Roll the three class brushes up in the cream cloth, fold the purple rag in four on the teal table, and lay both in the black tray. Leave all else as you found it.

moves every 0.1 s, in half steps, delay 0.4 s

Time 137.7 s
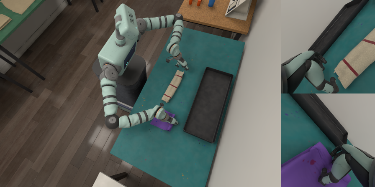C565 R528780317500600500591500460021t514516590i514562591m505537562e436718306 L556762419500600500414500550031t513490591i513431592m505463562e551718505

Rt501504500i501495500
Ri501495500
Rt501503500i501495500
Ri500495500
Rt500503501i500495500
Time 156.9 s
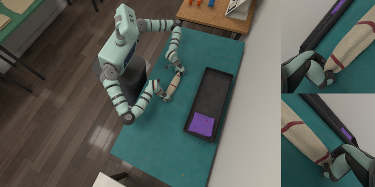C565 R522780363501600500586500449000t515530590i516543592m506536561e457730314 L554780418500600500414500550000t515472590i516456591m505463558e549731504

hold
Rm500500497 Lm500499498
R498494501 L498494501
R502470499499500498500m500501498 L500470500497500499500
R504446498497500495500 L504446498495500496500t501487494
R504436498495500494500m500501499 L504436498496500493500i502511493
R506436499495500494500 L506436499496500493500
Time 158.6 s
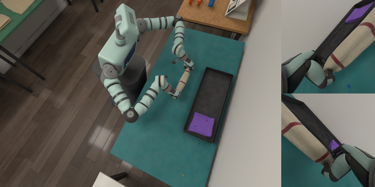C565 R540760358510599494587489452000t515530590i516543592m506538553e464721316 L571760415510599495413512547000t515472590i516456592m505462553e551721504

R573490480495496491500 L564490485495496491500
R569494477495496491500 L565492482494496489500
R568500474494498489500e530502527 L564500476494498489500
R567506472494500488500 L562506472494500489500
R561510470494500488500 L560512473494500489500
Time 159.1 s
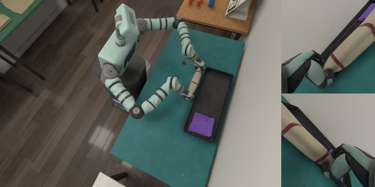C565 R561757353516598492588482456000t515530590i516543592m506538553e473723323 L590757411516598492412518544000t515472590i516456592m505462553e551721499

R557516470496498488500 L556516473494500489500
R546526476497498490500 L546526476495500491500
R535536481495500491500 L535536481496500493500
R528544485 L527542486496500493500
R521548489497500495500 L521546489
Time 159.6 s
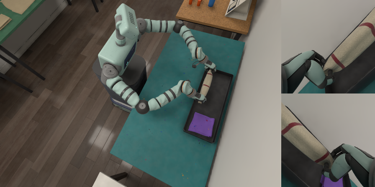C565 R581758346524596488587473459000t515530590i516543592m506538553e481724330 L609758405524596488413527541000t515472590i516456592m505462553e552724490

R514546493 L514544493498500496500
R509540495 L508538494
R504534495 L504532495e494512476
R503528496 L504528498e495508478
R502514499499500498500 L500514500
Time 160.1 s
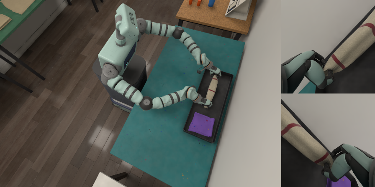C565 R592769341530594486585467460000t515530590i516543592m506538553e486729338 L620769399530594486415533540000t515471590i516456592m505462553e551730481

hold
hold
hold
hold
R496496500
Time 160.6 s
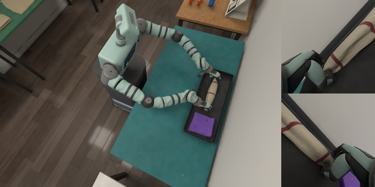C565 R595778340531594485585466460000t515530590i516543592m506538553e488733342 L622778398530594485415534540000t515471590i516456592m505462553e549733477

Rt501510495i502491493m500500501 L498498501t501489495i502509494m500500501
Rt500502498i500500497m500499504 Lt500497499i500500497m500501504
Rt499493500i498511499m500498507 Lt499505500i499489500m500502508
Rt499489502i498515500m500499505 Lt499508501i498486500m500501505
Rt499488503i498515501 Lt499510501i498487500m500500503
R496498502i499508500m500501504 Lt499510502i499493500m500500504
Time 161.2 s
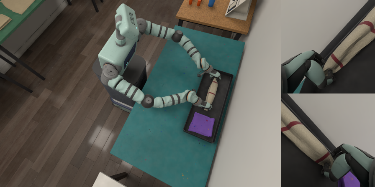C565 R595778340531594485585466460000t515530590i516543592m506538553e488733342 L622778398531594485415534540000t515471590i516456592m505462553e549733477

Rt500495500i500502500 Lt499509501i500498500
hold
R496490497t500497499 L499490503t499506500
R494468492 L500470509
R491450491t500499500e496474484 L502452512t500502500
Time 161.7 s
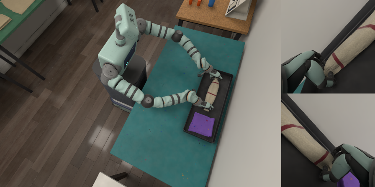C565 R595777340531594485585466460014t514521591i514559592m506536559e488733342 L622777398530594485415534540013t514478590i514441591m506464560e549733477

R488444490t500501500e496470484 L500444513499500498500t501497500
R478444493502500504500t499495500i499507500e492474480 L491442518501500502500t500504500i499493500
R466444500504500507500t499493500i499509500e485474472 L477444525504500507500t499505500i499492500
R453446504506500511500 L466444534506500511500i499493500
R441446508507500514500 L458446540507500514500
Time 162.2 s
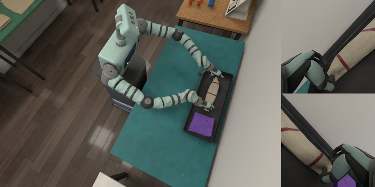C565 R594772338531594485585466460017t514518590i514559592m506537562e487730339 L623772400530594485415534540020t513485591i514441592m505464563e550730479

R430454512507500514500 L448456547507500514500
R421466512507500514500 L441466556506500515500
R413476511508500516500 L438476562508500516500e496472561
R409480511508500516500 L434480564508500516500e491468561
R406482511508500516500 L432480565508500516500
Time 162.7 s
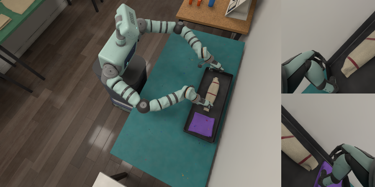C565 R584758338524596489587474459028t513512590i513567592m506537562e481722330 L617758408524596489413526541028t513489591i513433592m505464563e552722490

R406482511508500516500 L433482566508500516500
R407482512508500516500 L433482566507500517500
R406482511507500517500 L434482564507500517500
R428486508505500513500 L449486549506500512500
R466492504 L474492525
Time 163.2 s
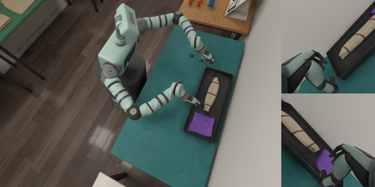C565 R560751341511599495590488458028t513511590i513568592m506537562e467717318 L599751424511599495410512543028t513489591i513433592m505464563e550714508

hold
hold
hold
hold
hold
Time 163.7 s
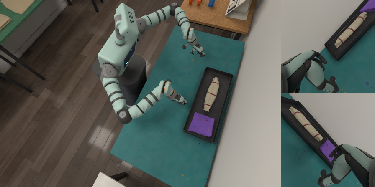C565 R540748344501600499591499458028t513511590i513568592m506537562e456711312 L584748438501600500410501543028t513489591i513433592m505464563e545707521

R496496500 L496496502
L496496502
hold
hold
hold
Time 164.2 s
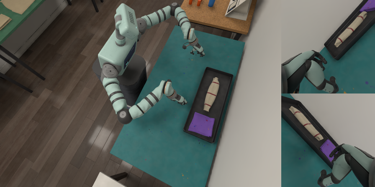C565 R540748343500600500591500458028t513511590i513568592m506537562e456711312 L585748438500600500410500543028t513489591i513433592m505464563e545707521

hold
hold
hold
hold
hold
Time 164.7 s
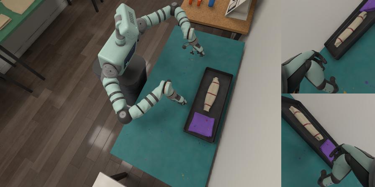C565 R540748343500600500591500458028t513511590i513568592m506537562e456711312 L585748438500600500410500543028t513489591i513433592m505464563e545707521

hold
hold
hold
hold
hold
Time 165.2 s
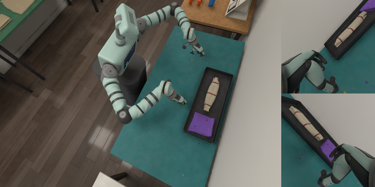C565 R540748343500600500591500458028t513511590i513568592m506537562e456711312 L585748438500600500410500543028t513489591i513433592m505464563e545707521

done
